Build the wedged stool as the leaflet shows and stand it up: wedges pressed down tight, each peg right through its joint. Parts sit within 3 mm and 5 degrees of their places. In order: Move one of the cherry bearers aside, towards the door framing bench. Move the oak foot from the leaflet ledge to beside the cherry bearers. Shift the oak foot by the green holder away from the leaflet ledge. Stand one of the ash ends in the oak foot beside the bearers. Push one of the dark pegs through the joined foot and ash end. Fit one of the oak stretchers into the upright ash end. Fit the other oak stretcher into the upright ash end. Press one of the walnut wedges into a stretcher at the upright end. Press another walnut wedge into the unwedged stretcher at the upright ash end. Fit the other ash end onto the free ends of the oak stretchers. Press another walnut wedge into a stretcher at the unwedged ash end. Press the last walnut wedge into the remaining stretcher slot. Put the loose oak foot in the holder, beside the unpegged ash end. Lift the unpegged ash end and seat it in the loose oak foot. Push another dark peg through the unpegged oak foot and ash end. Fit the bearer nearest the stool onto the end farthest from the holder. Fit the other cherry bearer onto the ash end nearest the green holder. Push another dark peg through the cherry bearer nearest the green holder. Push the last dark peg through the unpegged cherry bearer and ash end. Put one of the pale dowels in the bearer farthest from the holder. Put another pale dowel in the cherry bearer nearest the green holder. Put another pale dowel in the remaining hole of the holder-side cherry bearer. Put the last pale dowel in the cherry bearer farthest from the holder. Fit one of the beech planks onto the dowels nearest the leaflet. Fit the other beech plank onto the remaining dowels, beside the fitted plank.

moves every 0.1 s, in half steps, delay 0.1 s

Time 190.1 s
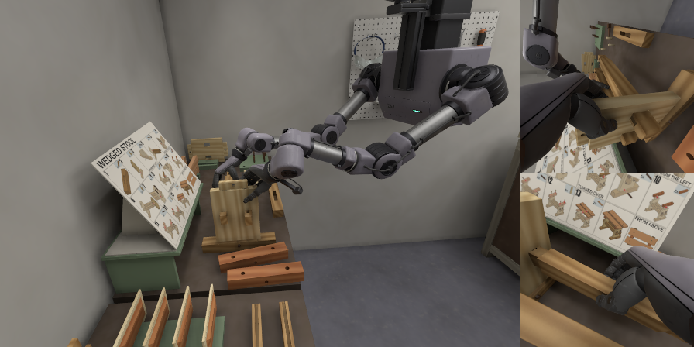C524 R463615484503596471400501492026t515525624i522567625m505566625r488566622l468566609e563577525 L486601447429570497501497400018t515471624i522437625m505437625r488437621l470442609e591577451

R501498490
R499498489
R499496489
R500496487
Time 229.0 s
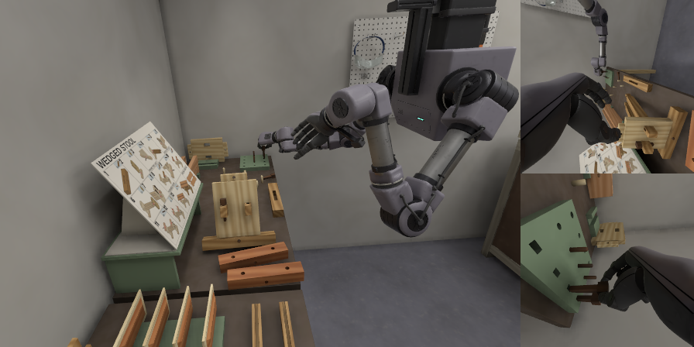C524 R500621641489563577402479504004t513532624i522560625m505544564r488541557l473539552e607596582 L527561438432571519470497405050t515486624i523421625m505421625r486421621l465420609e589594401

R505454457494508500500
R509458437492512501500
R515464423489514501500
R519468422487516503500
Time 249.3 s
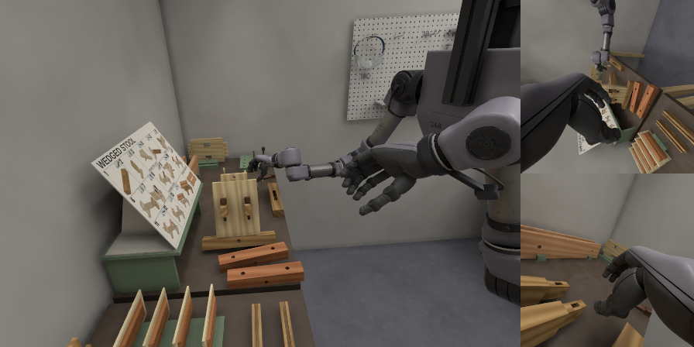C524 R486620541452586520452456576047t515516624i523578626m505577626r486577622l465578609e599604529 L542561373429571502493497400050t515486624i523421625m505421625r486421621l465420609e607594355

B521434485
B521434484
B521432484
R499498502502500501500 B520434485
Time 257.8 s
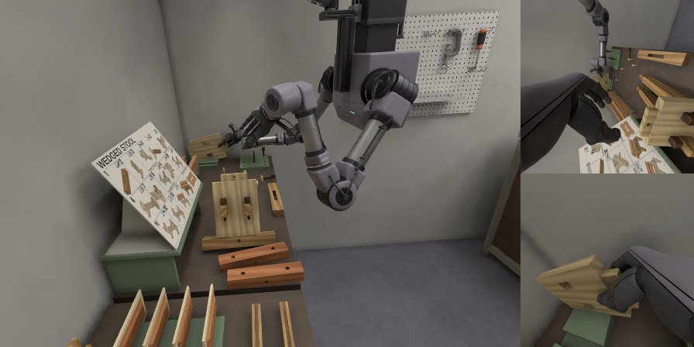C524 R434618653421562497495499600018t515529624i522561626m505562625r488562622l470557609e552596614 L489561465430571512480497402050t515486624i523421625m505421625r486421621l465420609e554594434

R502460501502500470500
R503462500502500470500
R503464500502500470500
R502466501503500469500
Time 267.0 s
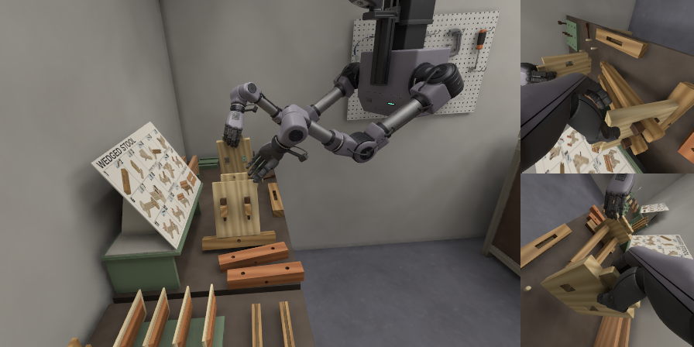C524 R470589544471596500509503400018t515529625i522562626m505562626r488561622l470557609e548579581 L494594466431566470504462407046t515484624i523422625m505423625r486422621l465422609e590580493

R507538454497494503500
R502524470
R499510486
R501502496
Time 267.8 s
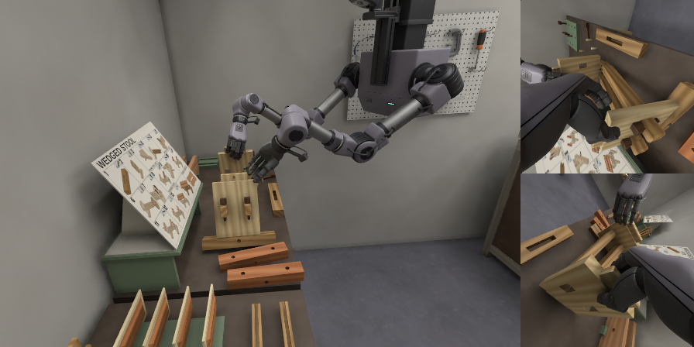C524 R471597535469595497513502401018t515529625i522562626m505562626r488561622l470557609e551581577 L494594466431566470504462407046t515484624i523422625m505423625r486422621l465422609e590580492

L487510494
L478520489
L472526487
L473526488
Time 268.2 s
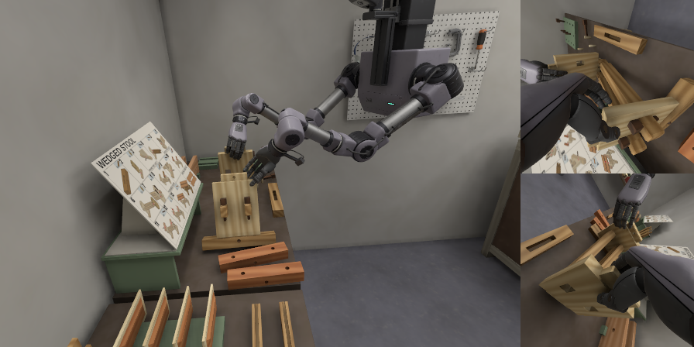C524 R471597534469595497513502401018t515529625i522562626m505562626r488561622l470557609e551581577 L489598464431566470504463407046t515484624i523422625m505423625r486422621l465422609e588577490

L478520489
L484516494
Rt503533487m500492497r500493497 L490510497
L494504498
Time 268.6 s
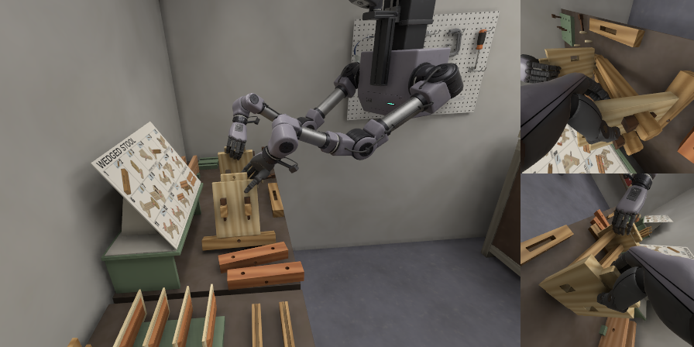C524 R471597535469595497513502401018t515529625i522562626m505562626r488561622l470557609e551581577 L485602462431566470504462407046t515484624i523422625m505423625r486422621l465422609e586575488

hold
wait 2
Lt500497500i500504500m500504500r500503500l501503500
Lt500495500i500505500m500505500r500505500l501505500
Li500505500m500505500l501505500
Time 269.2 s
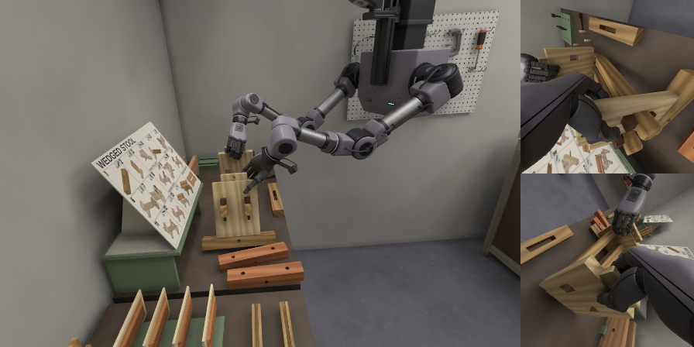C524 R471597535469595497513502401018t515529625i522562626m505562626r488561622l470557609e551581577 L485602462431566470504462407042t515482625i523424625m505425625r487424621l466424609e586575488

Lt500495500i500505500m500505500r500505500l501505500
Lt500496500i500505500m500505500r500505500l501505500
Lt500496500i500505500m500505500r500505500l501505500
Lt500495500i500505500m500505500r500505500l501505500
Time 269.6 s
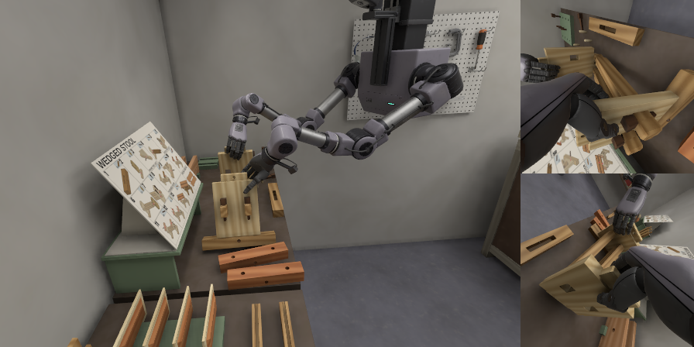C524 R471597535469595497513502401018t515529625i522562626m505562626r488561622l470557609e551581577 L485602462431566470504462407030t515477625i522431625m505431625r487430621l467430609e586575488

Lt500495500i500505500m500505500r500505500l501505500
Lt500495500i500505500m500505500r500505500l501505500
Lt500500499i499505500m500505500r500505500l501505500
Lt500498500i500501500m500501500r500505500l501505500
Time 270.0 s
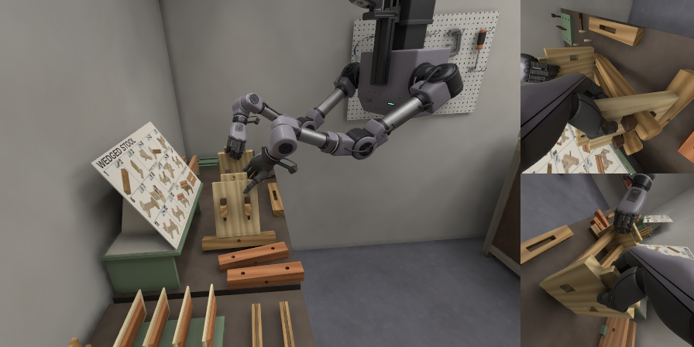C524 R471597535469595497513502401018t515529625i522562626m505562626r488561622l470557609e551581577 L485602462431566470504462407021t515473625i522436626m505437626r488436621l469437609e586575488

Lt501486496i500506498m500503498r500505500
Lt503473491i499511496m500505497
Lt504466486i499516494m500508496r500505498
Lr500506498
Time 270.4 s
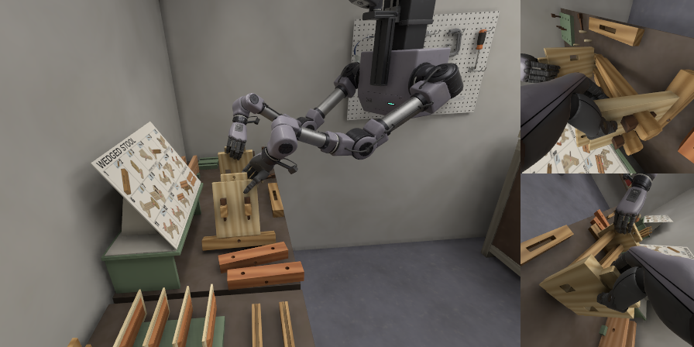C524 R471597534469595497513502401018t515529625i522562626m505562626r488561622l470557609e551581577 L485602462431566470504462407018t515471624i522438625m505438625r488439622l469441609e586575488

Li499517494m500509497l500501500
Lt504468487
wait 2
L500498497503500500500
L499498492506500500500
L500498482510498501500
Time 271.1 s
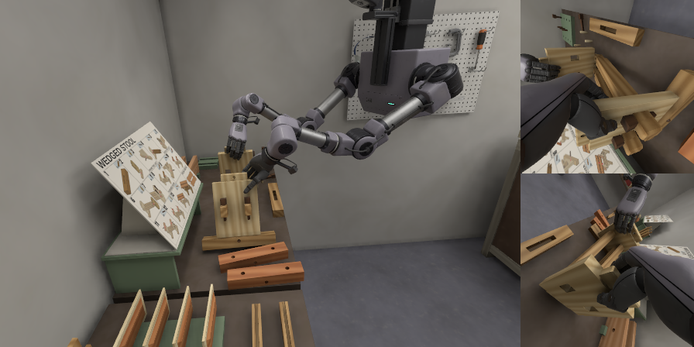C524 R471597535469595497513502401018t515529625i522562626m505562626r488561622l470557609e551581577 L485602461431567472503464407018t515471624i522438625m505438625r488438622l469441609e586574487

L502498473513498503500m500509496r501507497
L501496467514498502500
L501496464516500500500l500503499
Rt504533486i498480492r500494497 L500496466516500500500
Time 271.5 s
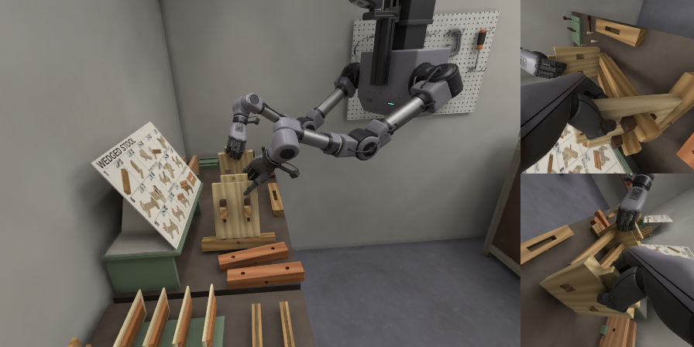C524 R471597535469595497513502401018t515529625i522562626m505562626r488561622l470557609e551581577 L486601457431569479503474403018t513470624i522438625m505437625r488437622l469441609e587572479

L501498467516498503500
R500496500502500501500 L501500467516498503500t506469487l500501500
L503500466516498500500
Rr500495498 L503502466516498500500
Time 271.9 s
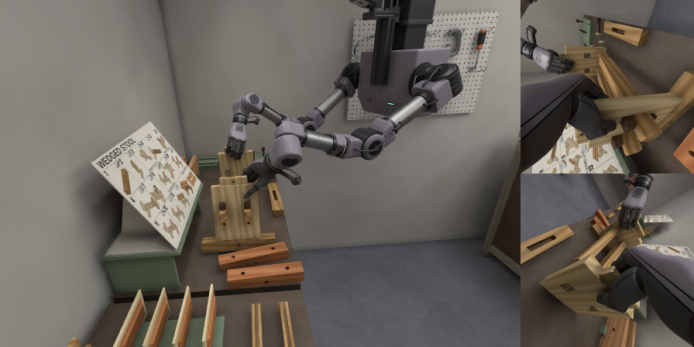C524 R471597535469595498513502401018t516529625i522562626m505562626r488561621l470557609e551581576 L486601451430570487503485401018t514471624i522438625m505437625r488437622l469441609e587569472

R498498499 L503504466517498501500
L503504469516498500500
L503506471514498502500
L504506477512498502500
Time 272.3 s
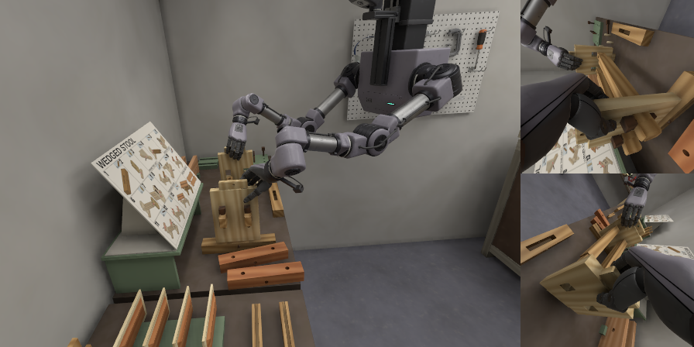C524 R471597534469595498513502401018t516529625i522562626m505562626r488561621l470557609e551581576 L486601445429570495504497400018t514471624i522438625m505437625r488437622l470441609e587563464

L503504484508498499500
L502504488
hold
Lt507469488l499502500
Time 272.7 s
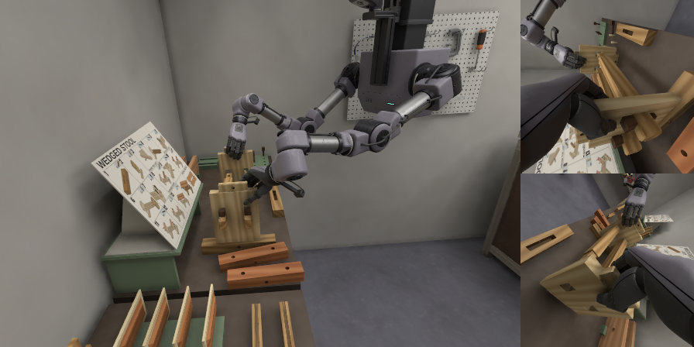C524 R471597535469595498513502401018t516529625i522562626m505562626r488561621l470557609e551581576 L486601444429570498504501400018t514470624i522438625m505437625r488437622l469441609e586559462

hold
Ll499502499
R503498497 Ll499502499
R502498494 Ll499502500
R505498491497502500500 Ll499500500
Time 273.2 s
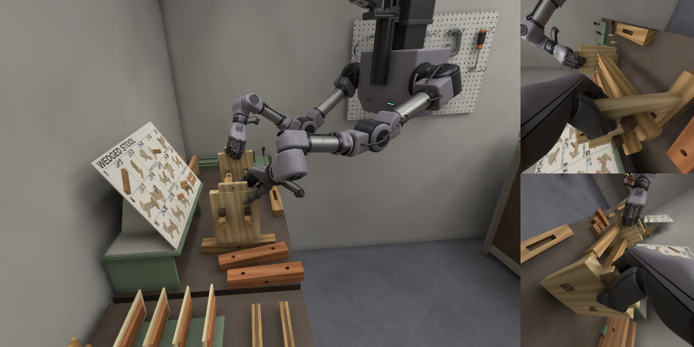C524 R471597534469595498513502401018t516529625i522562626m505562626r488561621l470557609e551581576 L486601444429570498504500400018t514471624i522438625m505437625r488437622l470442609e586559462

R505498491 Ll499501500
R505500491499502502500 Ll499502500
R503500490499502502500 Ll499501500
R506500490 Ll499502500
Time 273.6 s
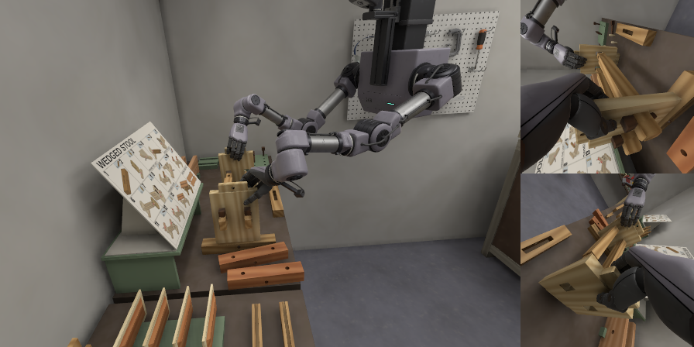C524 R472597532468595497512501401018t516529625i522562626m505562626r488561621l470557609e552582575 L486601444429570498504500400018t514471624i522438625m505437625r488437622l470442609e586559462

R505500491497500500500 Ll499502500
R505500491497502500500 Lr501509496l499502500
R503500490 Ll499501500
R503498490t502532487m500492496r500496498 Lr501508497l499501500
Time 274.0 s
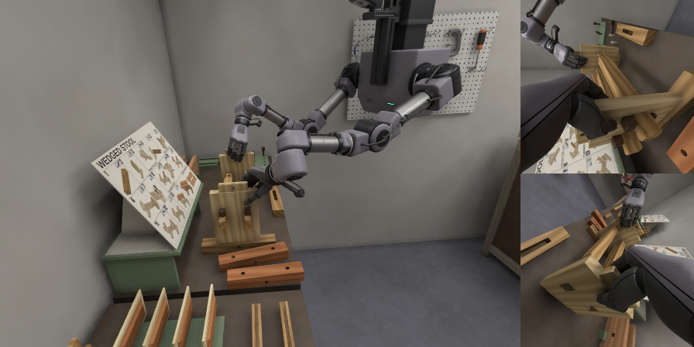C524 R473598530468595496511499401018t516529625i522562626m505562626r488561621l470557609e554583574 L486601444429570497504500400018t514471624i522438625m505437625r488438622l470442610e586560462

R502498488 Ll498501500
R501496490 Lt507469488l498501500
R499496489 Ll498501499
R499496489498500499500 Ll498501499
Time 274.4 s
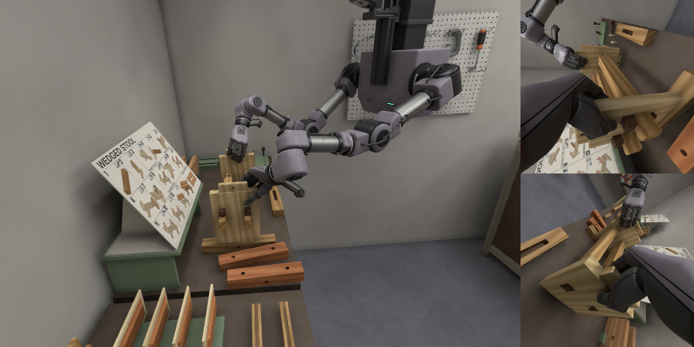C524 R473598528468595496511499401018t515529625i522562626m505562626r488562621l470557609e554582572 L486601443429570497504500400018t514471624i522438625m505437625r488437622l470442609e586560462

R502498488 Ll498501500
R502496486t504533487r500496499l500499500 Ll498501500
R500498500 L501500498500500500500l498501500
Ll498501500
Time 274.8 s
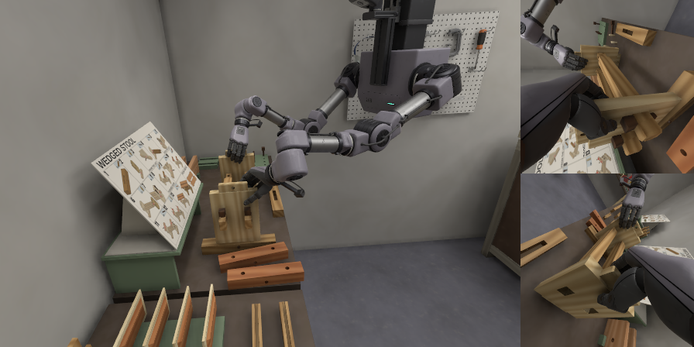C524 R473598527469595496511499401018t514528625i522561626m505562625r488562621l470558609e554582572 L486601443429570497504500400018t515471624i522438625m505437625r488438622l470442609e586559462

R500498503 Ll498501500
Ll498501500
Ll498502500
L500500497l498502500
Ll498502500
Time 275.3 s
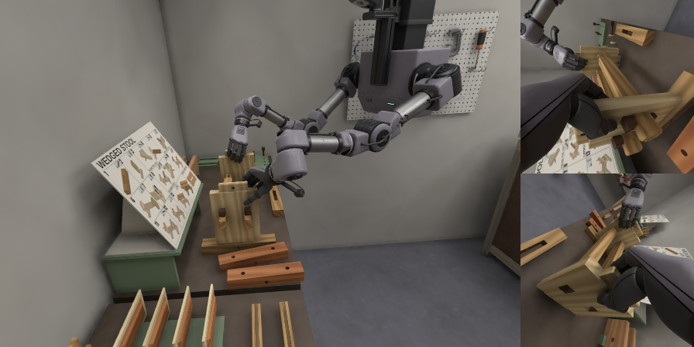C524 R473598527469595495511499401018t514528625i522561626m505562625r488562621l470558609e554582572 L486601444429570498503500400018t515471624i522438625m505437625r488437622l470442609e586559462

R500498503499502502500 Ll498502500
R502498507496502502500t505533487i499481493r500496498l500498499 Ll498501500
R502500510494504500500 Ll498501500
R501500508496504502500 Lt507469488r501508496l498501499
R500498503496502502500r500497499l499500500 Ll498501499
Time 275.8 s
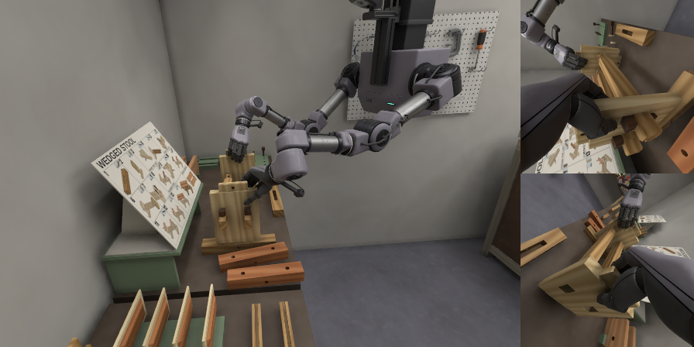C524 R473598529468594493508496400018t515528625i522561626m505562625r488561621l470556609e555585574 L486601444429570498503500400018t515471624i522438625m505437625r488437622l470442610e586559463

R500498497 Ll498502499
R501496493 Lr500507497l498500500
R501496490 Ll497500500
R500498487 Ll497500500
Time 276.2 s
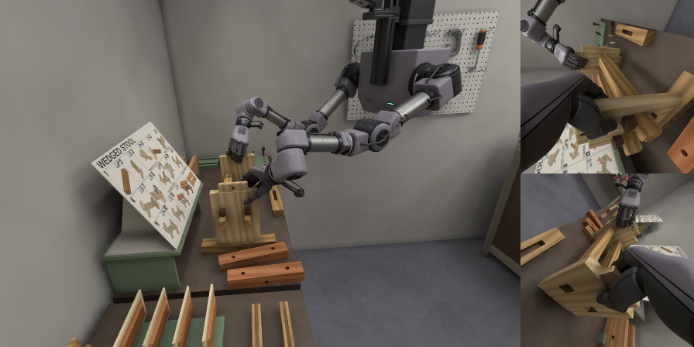C524 R474598528467594492508494400018t515528625i522561626m505562625r488561621l470557609e555585574 L486601444429570498503500400018t515471624i522438625m505437625r488437621l469441609e586559463

R500498487 Ll498500500
R500496487499502502500 Ll498500500
R500496487 Ll498500500
R502498488
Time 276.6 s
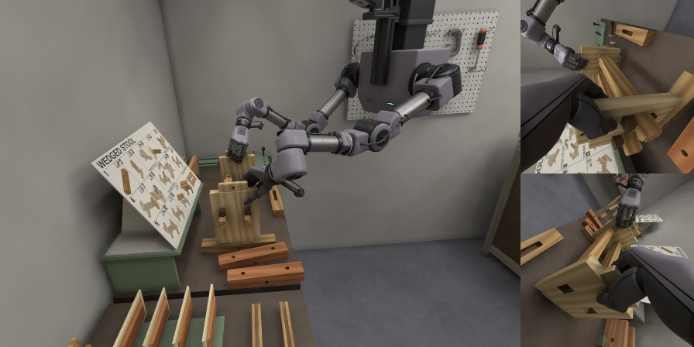C524 R473598526467594492507494400018t515528625i522562626m505562625r488562621l470557609e556584572 L486601444429570497503500400018t515471624i522438625m505437625r488437621l469440609e586559462

R502496491
hold
hold
R498498499
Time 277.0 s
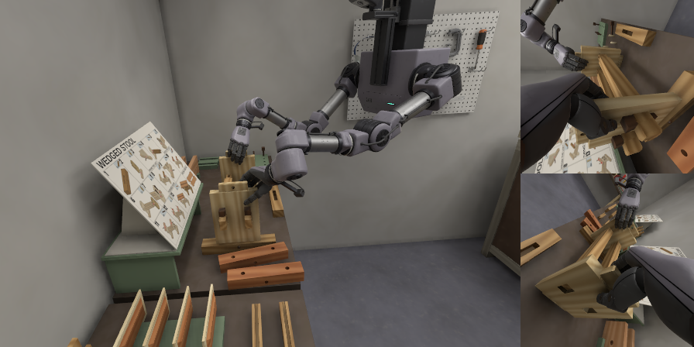C524 R474598524467594492507494400018t515528625i522561626m505562625r488562621l470557609e556584571 L486601444429570497503500400018t515471624i522438625m505437625r488437621l469440609e586559463

hold
hold
hold
R502498501497498500500
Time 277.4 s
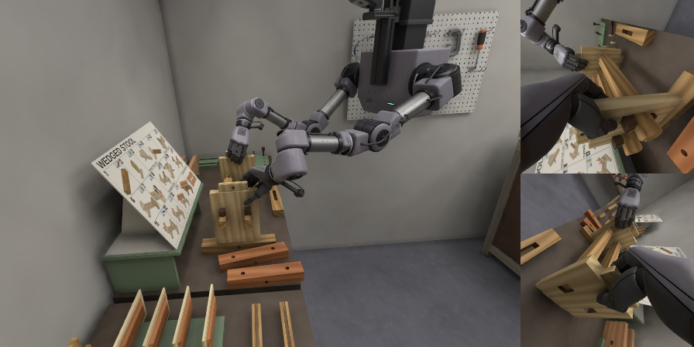C524 R474598524467594492507494400018t515528625i522561626m505562625r488562621l470557609e556584571 L486601444429570497503500400018t515471624i522438625m505437625r488437621l469440609e586559463

R502498501496496502500
R502498501495494503500i499480492r499498499
R502498501
R503498497497498500500
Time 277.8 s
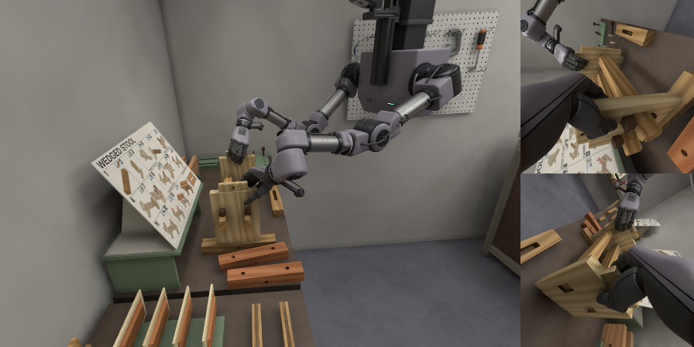C524 R474598525466593488511492401018t515528625i522562626m505562625r488562621l470557609e556585573 L486601444429570498503500400018t515470624i522438625m505437625r488437621l469440609e586559463

R502498494499498502500
R501498490499498502500
R500498487
R500496487
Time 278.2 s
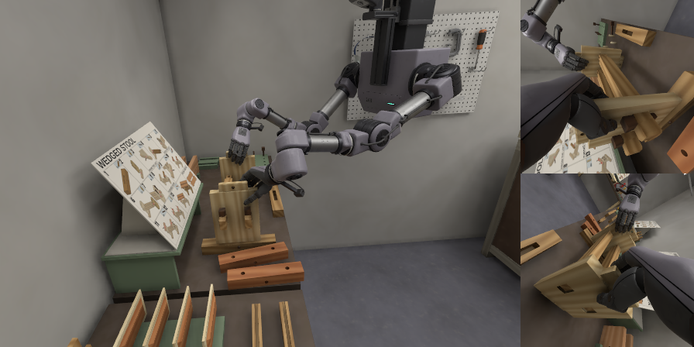C524 R474599523465593487512491401018t515528625i522561626m505562625r488562621l470557609e556585572 L486601444429570498503500400018t515470624i522438626m505437625r488437621l469440609e586559463

R502496488
R502496488
R500498487
R500498487t503533487r499498500
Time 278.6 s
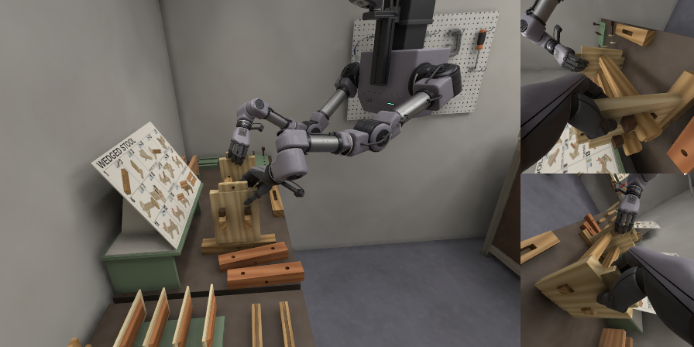C524 R474598521465593487512491401018t515528625i522561626m505562625r488562621l470557609e556584571 L486601444429570497503500400018t515470624i522438626m505437625r488437621l469440609e586559463

R502496488
R502496488
R500496487
R500498487
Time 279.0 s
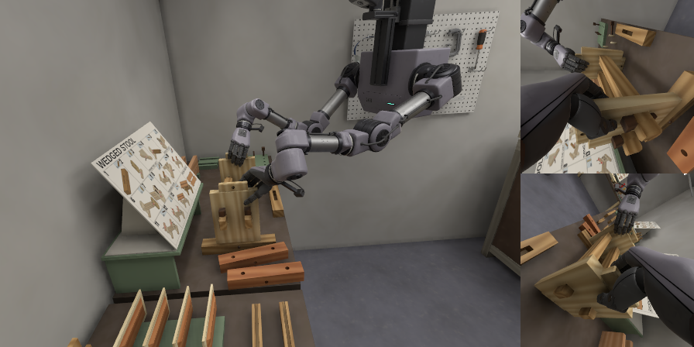C524 R474598518465593487512491401018t515528625i522561626m505562625r488562621l470557609e556583569 L486601444429570497503500400018t515470624i522438625m505437625r488437621l469440609e586559463

R500496487
R500496487
R500496487
R502498488
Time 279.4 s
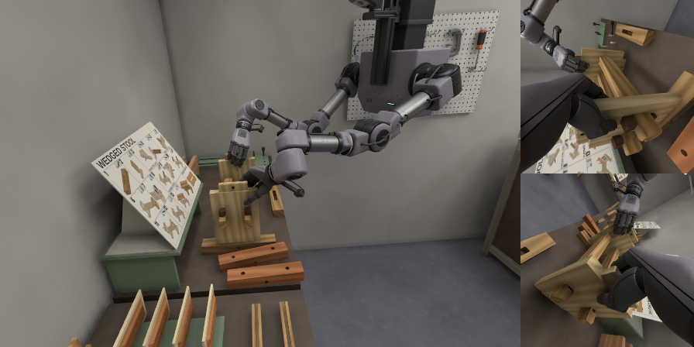C524 R474598516465593487512491401018t515528625i522561626m505562625r488562621l470558609e556582567 L486601444429570497503500400018t515470624i522438626m505437625r488437621l469440609e586559463

R502498488
R500496487
R500496487
R502496488
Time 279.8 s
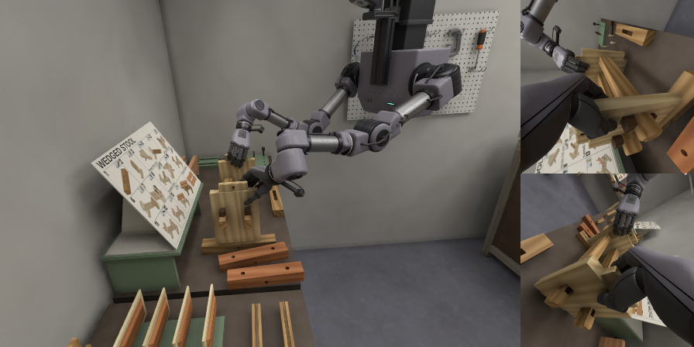C524 R474598513465593487512491401018t515528625i522561626m505562625r488562621l470558609e557582565 L486601444429570497503500400018t515470624i522438626m505437625r488437621l469440609e586559462

R502498491
hold
hold
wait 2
R501498498 L501500498
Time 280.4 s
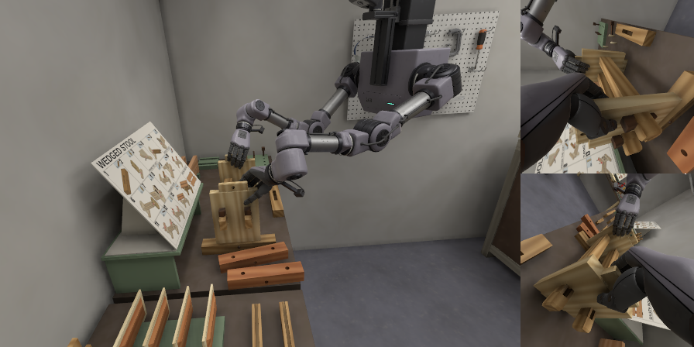C524 R475598513465593488511491401018t515528625i522561626m505562625r488562621l470558609e557581565 L486601444429570497503500400018t515471624i522438625m505437625r488437621l469440609e586559462

hold
R500500500
L500500497
R501498498498500499500
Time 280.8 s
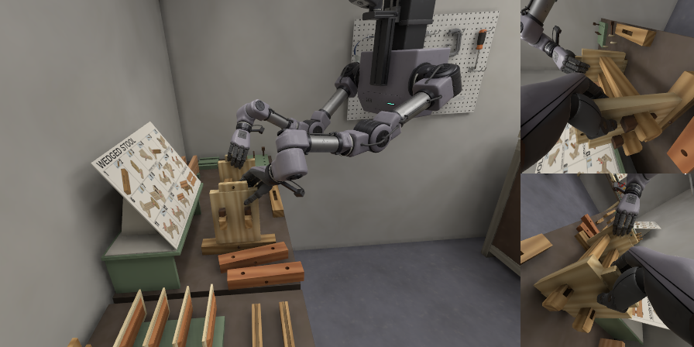C524 R474599513465593488512491401018t515528625i522561626m505562625r488562621l470558609e557581565 L486601444429570497503500400018t515471624i522438625m505437625r488437621l469440609e586560463

L500500497
hold
R500500497t503525492i499485495m500494498r499498500 Lt505477492i499513495m500508497r500505498
Rt501509498i500495498m500498499r500499500 Lt502492498i500504499m500503499r500502499
Rt500499500i500501500m500501500r500501500l500501500 Lt500501500i500499500m500499500r500499500
R501500498 Ll500499500
Ri500501500m500501500r500502500l500502500 Lt500501500l500498500
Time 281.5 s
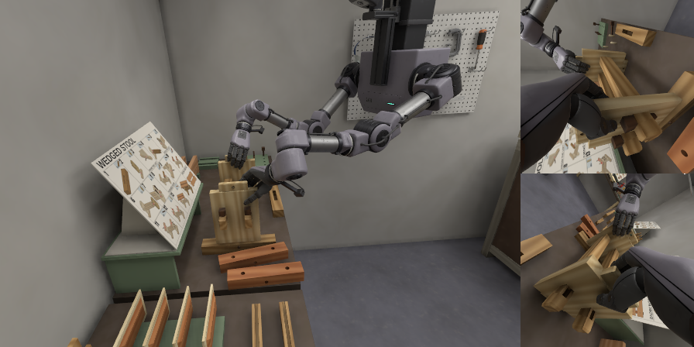C524 R474598513466593487511490401022t515526625i522562626m505562626r488563622l470558609e557581565 L486601444429570497504500400021t514472624i522436626m505436626r488435621l469440609e586560463

Rt500501500i500501500m500502500r500502500l500502500 Li500500499m500499500r500499500
Rt500499499i500503500m500503500r500503500l499503500 Lt501503500i500498500m500498500r500497500l499497500
Rt500496499i501507500m500506500r499506500l498508500 Lt501506500i501494500m500494500r499494500l498492500
Rt500494499i501509499m500509500r499509500l498512500 Lt500508500i501490500m500490499r499490500l498490501
Rt500492499i501509499m500509500r499510500l497512500 Lt500509500i501489499m500489499r499489500l498488501
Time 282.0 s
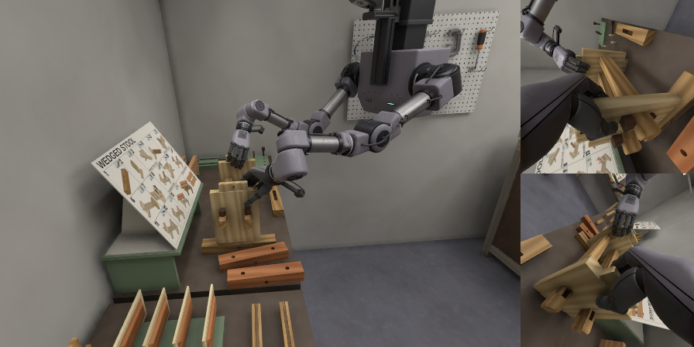C524 R475599513466593487512490401030t515522624i522568626m505568626r487568622l468565609e557582565 L486601443429570497504500400030t515477624i522431626m505431626r487430622l468433609e587560462

Rt500497500m500505500r499506500 Lt500506500i501493500m500494500r499493500l498491500
Ri500502500r500502500 Lm500498500r500498500
Rt500502501r500499500
Li500501500
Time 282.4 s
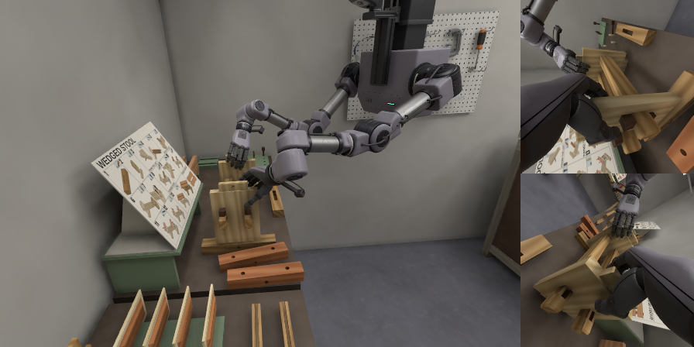C524 R475599513466593487512490401041t515518624i523574625m505574626r487575622l466574609e557582565 L486601443429570497504500400046t515484624i523422626m505423625r486422622l466422609e587560462

Rt500501500
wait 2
R502492501
R506484502
R512470505
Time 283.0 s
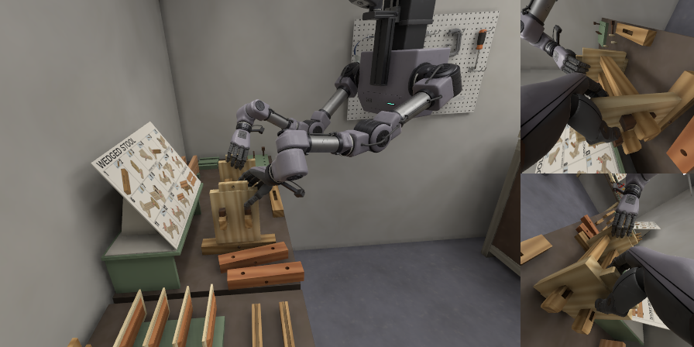C524 R475597513466593487511490401040t515519624i523574626m505574626r487575622l466574609e557582565 L486601444429570497504500400046t515484624i523423625m505423625r486422622l465422609e587560462

R516456506
R520444507
R522438508
R521442510
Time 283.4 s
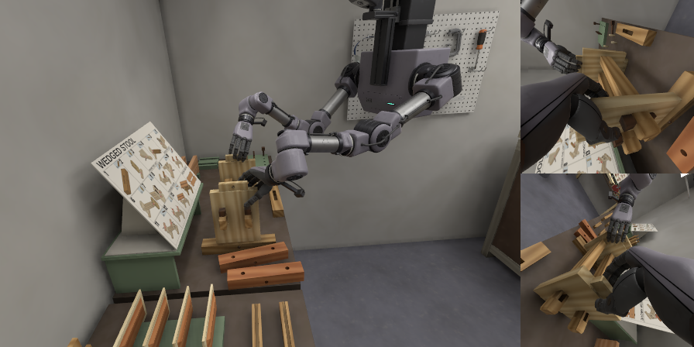C524 R479587514466593487512490401040t515519624i523574626m505574626r487575622l466574609e557581564 L486601444429570497504500400046t515484624i523423625m505423625r486422622l465422609e586560462

R519448508
R513462506
R507476504
R504490501
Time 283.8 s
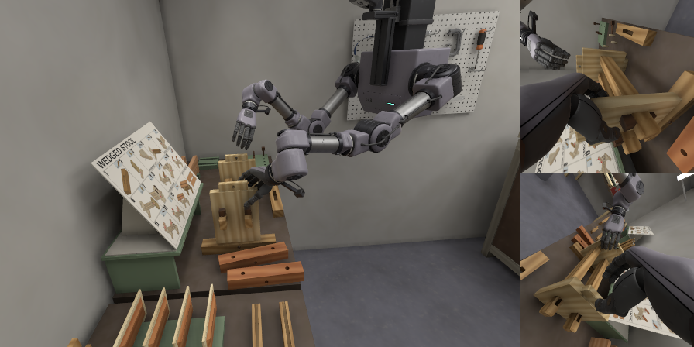C524 R482577516466593487511490401040t515519624i523574626m505574626r487575622l466574609e556579562 L486601444429570497504500400046t515484624i523423625m505423625r486422622l465422609e587560462

hold
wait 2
Rt500499500i500502500m500499499
Rt500493501i501509501m500490495r500494498l500499500
Rt500482501i502520501m500478480r501481487l503486497
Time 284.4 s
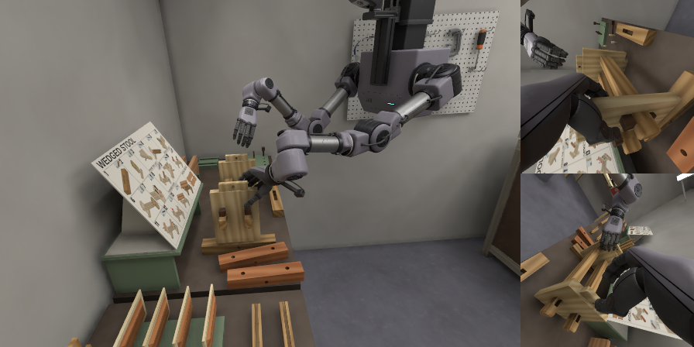C524 R483576516466593487511490401040t515519624i523575626m505573625r487574622l466574609e556579562 L486601444429570497504500400046t515484624i523423625m505423625r486422622l465422609e587560462

Rt500474499i502522500m500472461r502466464l506470483
Rt500477498i502520498m500482457r502473456l506466462
Rt500486498m500494473r500487465l503480457
Rm500499490l501494473
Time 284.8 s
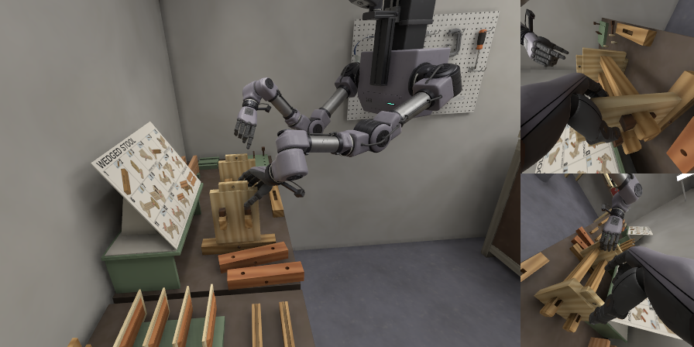C524 R483576516466593487511490401067t515491624i526602625m505544580r489539580l473538580e556579562 L486601444429570497504500400046t515484624i523423625m505423625r486422622l465422609e587560462

Rm500500497r500499493l500501490
Rt500499500r500501495l500501496
R496496505500502500500t500507501i499497501m500500499 L503496500
R490490512503506500500t500511501i499493501 L510490501
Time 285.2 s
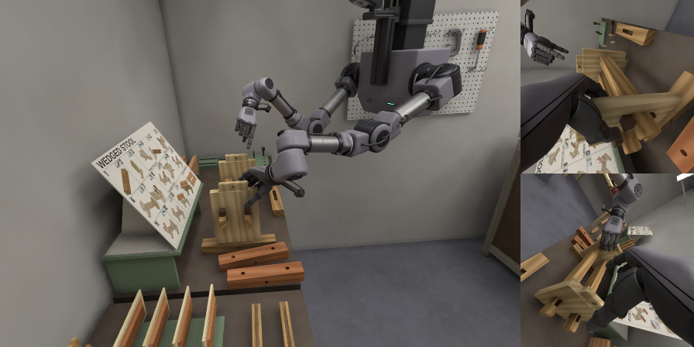C524 R483576516466593487511490401071t515488623i526605625m505544575r489539567l473538560e556579562 L486601444429570497504500400046t515484624i523423625m505423625r486422622l465422609e587560463

R480480530508514496500t500513501i499491501 L523478501
R469468547512522495500t500510501i499490500 L536462501
R464468559515528494500i499491499 L537442502
R467480564514534496500i499490500 L531428500
